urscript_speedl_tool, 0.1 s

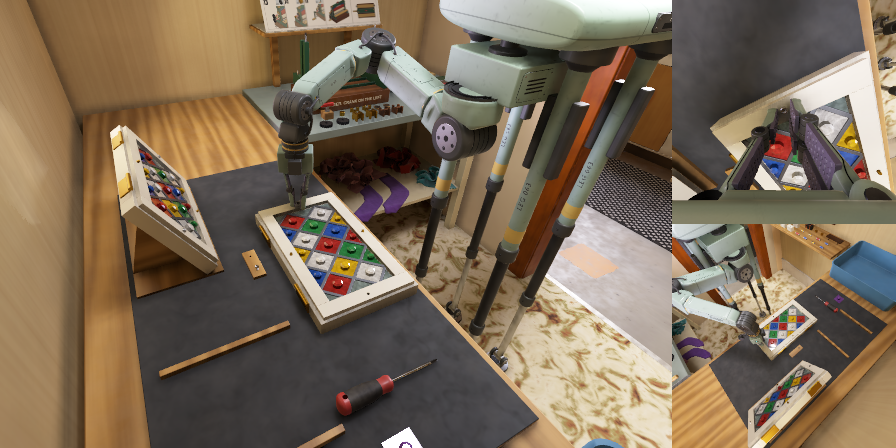R -86 555 818, 0 100 -1, 100 0 2, 15. Base. Camera 622, 2 61 79, 100 -3 0

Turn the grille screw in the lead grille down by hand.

speedl(in_tool([0.000, 0.014, -0.001, -0.02, 0.00, -2.13]), a=5)
rq_move(224)
set_base([0.000, 0.000, 0.00])
